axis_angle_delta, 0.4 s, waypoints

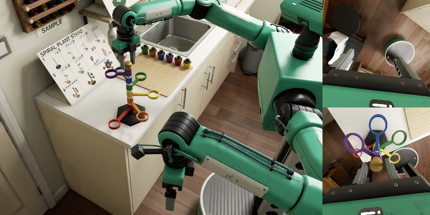R 714 -4 310, 0 0 -100, -57 -82 0, 44. L 436 547 335, 0 0 -100, 0 -100 0, 110. Base. Camera 415 933 979, 11 -72 -69, -98 -18 3

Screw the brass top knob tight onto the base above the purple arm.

right position: 0.0 0.0 0.0; rotation: 0.00 0.00 1.00 51.4
left position: 0.0 0.0 0.0; rotation: 0.69 -0.72 0.03 0.1
base: 0.0 0.0 0.0
